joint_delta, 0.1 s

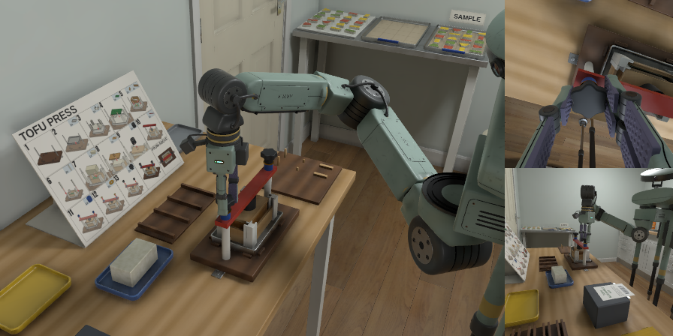R joints 49 108 -69 105 -66 105 45, 660 59 178, 0 0 -100, 31 -95 0, 35. Torso joints 599. Base. Camera 234 796 802, 37 -76 -54, -89 -45 1

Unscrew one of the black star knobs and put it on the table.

R498497502500497504217491 B500500500
